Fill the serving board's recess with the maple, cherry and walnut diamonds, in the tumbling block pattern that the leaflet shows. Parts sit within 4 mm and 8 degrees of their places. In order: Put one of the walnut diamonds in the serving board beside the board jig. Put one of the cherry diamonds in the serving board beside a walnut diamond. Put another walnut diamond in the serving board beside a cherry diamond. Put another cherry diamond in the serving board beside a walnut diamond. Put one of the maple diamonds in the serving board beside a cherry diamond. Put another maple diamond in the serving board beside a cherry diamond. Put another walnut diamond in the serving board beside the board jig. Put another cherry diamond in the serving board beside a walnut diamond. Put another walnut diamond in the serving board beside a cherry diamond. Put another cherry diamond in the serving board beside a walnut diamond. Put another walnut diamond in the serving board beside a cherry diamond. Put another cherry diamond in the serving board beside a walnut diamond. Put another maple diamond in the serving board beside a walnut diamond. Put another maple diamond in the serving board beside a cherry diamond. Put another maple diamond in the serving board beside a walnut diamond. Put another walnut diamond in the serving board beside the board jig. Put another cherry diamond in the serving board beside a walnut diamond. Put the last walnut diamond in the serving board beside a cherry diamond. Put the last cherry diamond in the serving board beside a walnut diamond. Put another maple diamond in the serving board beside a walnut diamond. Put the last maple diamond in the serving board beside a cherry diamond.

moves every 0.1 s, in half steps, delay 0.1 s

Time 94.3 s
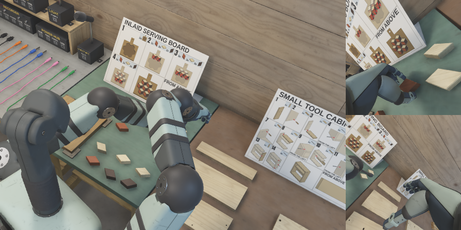C547 R534705429500600500567500574080t513490603i518589604m503590605r489590602e519653342 L511783492500600500502500400024t513486605i513436605m506464563r491466555e469690431

hold
Lt500498500i500501500
Lt500495500i500505500
L498500499t500495500
Lt500495500i500504500
Lt500499500i500501500
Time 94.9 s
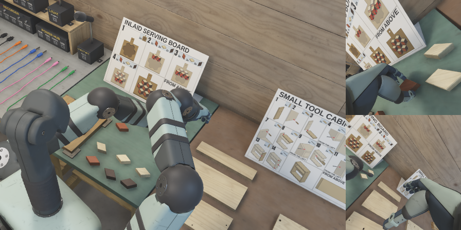C547 R534705429500600500567500574080t513490603i518589604m503590605r489590602e519654342 L511783492500600500502500400017t513481605i513440605m506464563r491466555e469691431

Lt500494499i500505499m500500499
Lt501489498i501511498m500500497r500500498
Lt501486496i501514496
L498496499m500500497r500500498
L497480497t501486496i502514496m500500497r500500498
L493462499500502500500r500500498
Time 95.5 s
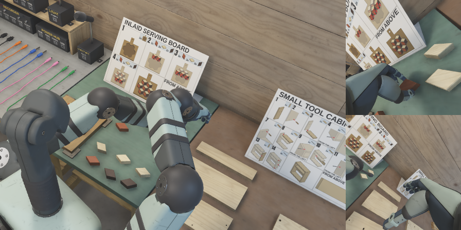C547 R534705429500600500567500574080t513490603i518589604m503590605r489590602e519654342 L511782492500600500502500400015t513480604i512442605m506463559r491466553e469690431

L470448498500512500500m500500497r500500498
L442448498500524500500r500500498
L413464498500532500500
L396486496500536500500m500500498r500499498
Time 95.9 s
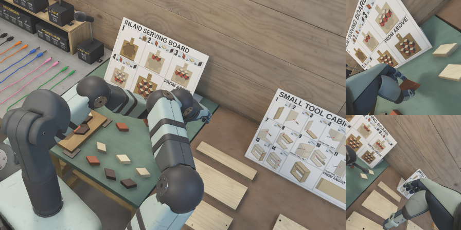C547 R534705429500600500567500574080t513490603i518589604m503590605r489590602e519653342 L500773492500600500487500401015t513480604i513442605m506463556r491466550e459676431

L390496497498536499500
L390498497498536499500
L389498496500536500500m500499498r500499498
L389498496500536500500
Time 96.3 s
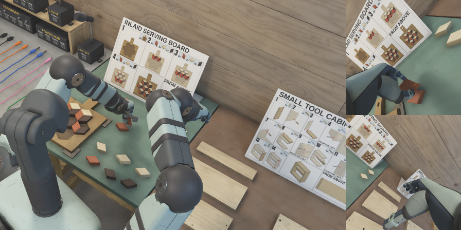C547 R534705429500600500567500574080t513490603i518589604m503590605r489590602e519654342 L477773492500600500461500408015t513480604i513442605m506463554r491465549e442666438

L390496497500536500500
L390498497500536500500
L390498497502536501500
L390498497502538501500
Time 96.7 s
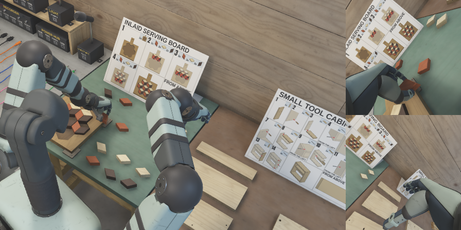C547 R534705429500600500567500574080t513490603i518589604m503590605r489590602e519654342 L454773492500600500439500421015t513480604i513442605m506462553r491464547e418663444

L392498495500538500500
L393498494500538500500
L395498495502536501500e448510503
L403500494502534501500e487510510
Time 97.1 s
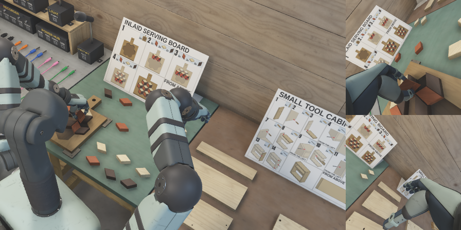C547 R534705429500600500567500574080t513490603i518589604m503590605r489590602e519653342 L432773492501600500420501441015t513480604i513442605m506462553r491464547e399665445

L427506496500526503500e493516515
L454514498499518502500e484520516
L478510498500510500500
hold
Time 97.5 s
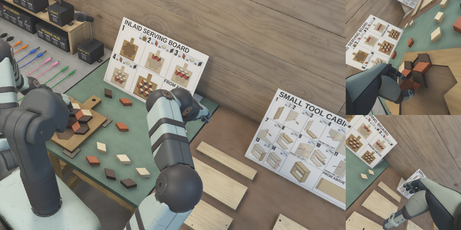C547 R534705429500600500567500574080t513490603i518589604m503590605r489590602e519653342 L421775492500600500412500453015t513480604i513442605m506462553r491464547e396668448

L498498496
hold
hold
L500500497500498500500
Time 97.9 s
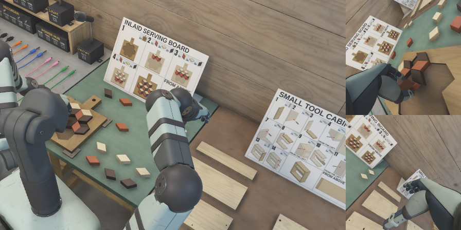C547 R534705429500600500567500574080t513490603i518589604m503590605r489590602e519653342 L421775491500600500412500453015t513480604i513442605m506462553r491464547e396668448

L498504496498498499500
L500506494
hold
L500502497
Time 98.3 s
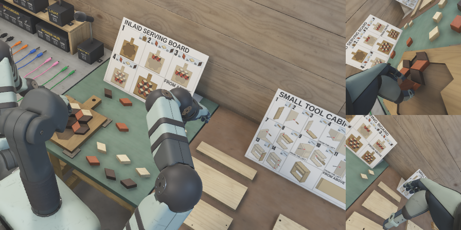C547 R534705429500600500567500574080t513490603i518589604m503590605r489590602e519653342 L420776491501600499412500452015t513480604i513442605m506462553r491464547e396669448

L500504497
L501508498
L503510500
L501510498
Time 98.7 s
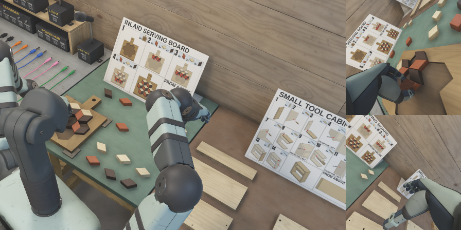C547 R534705429500600500567500574080t513490603i518589604m503590605r489590602e519653342 L421778491501600499412500452015t513480604i513442605m506462553r491464547e396670449

L501508498
L500508497
L501508496
L501508496
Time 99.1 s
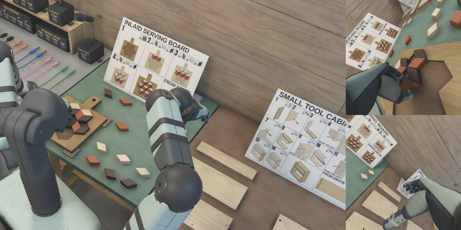C547 R534705429500600500567500574080t513490603i518589604m503590605r489590602e519653342 L421780491501600499412500452015t513480604i513442605m506462553r491464547e395672451

L500506497
L500504497
hold
hold
